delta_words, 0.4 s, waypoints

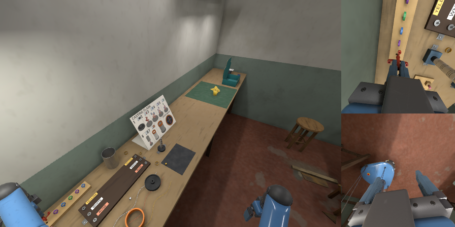R 408 790 244, 0 100 0, 100 0 -2, 94. L -630 793 255, 0 100 0, 87 0 -48, 10. Base. Camera 911, 0 60 80, 100 0 0

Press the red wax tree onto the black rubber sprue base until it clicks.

R right 0 L right 145 up 29 away 62 tipaway 0 close 10 B500500500
